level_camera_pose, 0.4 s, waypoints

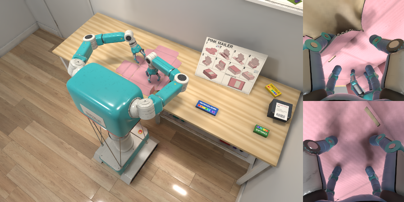R -54 1307 1040, 0 100 0, -52 0 -85, 75, tips 0 -44 123, 44 0 123, 0 44 123, -44 0 123. L -149 1269 1212, 35 91 -21, 51 0 86, 75, tips 0 44 123, 46 0 123, 0 -44 123, -44 0 124. Base. Camera 1322, -4 84 53, 100 5 0
R487827510500600500448500415075t500500500i500500500m500500500r500500500 L463817553535591479551500586075t500500500i500500500m500500500r500500500 B500500500

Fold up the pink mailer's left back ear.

R487830510499600500448499415075i498500501m500498501r494500501 L477814545519598488551500586076i499500500m500499501
